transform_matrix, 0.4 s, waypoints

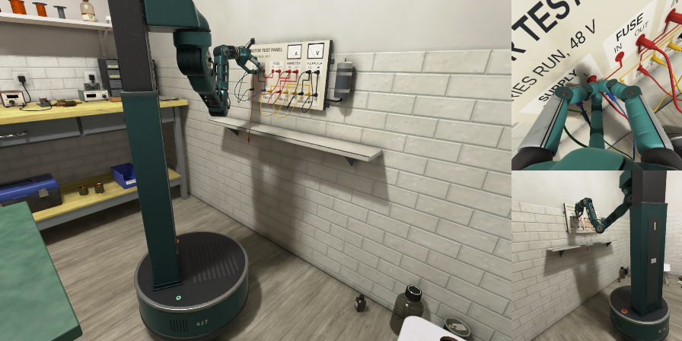R 463 390 1118, 84 10 -53, -36 -63 -69, 1, tips 0 -5 151, 9 5 152, -10 6 152. Base. Camera -41 -1054 1133, 30 88 -37, 95 -32 1
matrix: 0.400 -0.359 0.843 0.463 -0.769 -0.632 0.095 0.390 0.498 -0.687 -0.529 1.118; gripper: 0.001; thumb: 0.000 -0.005 0.151; index: 0.009 0.005 0.152; middle: -0.010 0.006 0.152
base: 0.000 0.000 0.000

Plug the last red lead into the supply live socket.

matrix: 0.399 -0.359 0.843 0.463 -0.768 -0.633 0.094 0.390 0.500 -0.686 -0.529 1.116; gripper: 0.000; thumb: 0.000 -0.006 0.150; index: 0.003 0.002 0.149; middle: -0.006 0.003 0.149
